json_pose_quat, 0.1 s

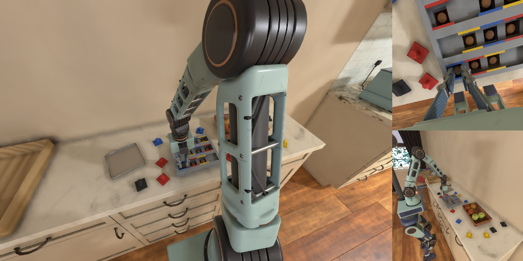R 401 46 53, 0 0 -100, 0 -100 0, 18. Base. Camera -1 110 636, 70 -22 -68, -30 -95 0
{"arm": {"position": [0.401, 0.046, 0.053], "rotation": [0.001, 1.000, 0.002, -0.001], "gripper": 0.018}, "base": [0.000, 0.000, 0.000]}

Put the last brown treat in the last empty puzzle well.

{"arm": {"position": [0.401, 0.046, 0.048], "rotation": [0.000, 1.000, 0.003, 0.000], "gripper": 0.011}}
